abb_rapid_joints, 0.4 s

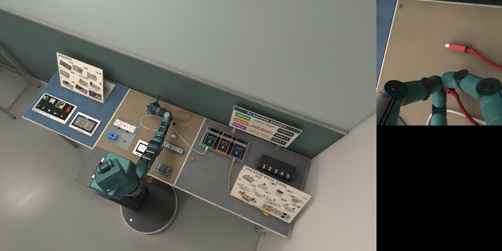R joints -95 53 35 85 -68 90, -173 616 51, -68 21 -70, 67 -20 -71, 1, tips 0 -4 150, 10 6 151, -9 5 152. Torso joints 605. Base. Camera 528 -122 1848, -18 36 -91, 92 38 -3
MoveAbsJ [-95.0,53.4,35.3,85.4,-68.1,90.5], vmax, fine, tool0;
g_MoveTo 0.7;
Set_thumb [0.0,-3.6,150.2];
Set_index [10.4,6.0,151.2];
Set_middle [-9.0,5.2,151.6];
Set_torso [605.4];
Set_base [0.0,0.0,0.0];

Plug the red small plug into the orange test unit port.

MoveAbsJ [-95.0,53.6,35.4,85.3,-68.1,90.8], vmax, fine, tool0;
g_MoveTo 0.0;
Set_thumb [0.0,2.4,147.2];
Set_index [-3.7,-2.5,142.7];
Set_middle [6.6,-4.3,141.0];
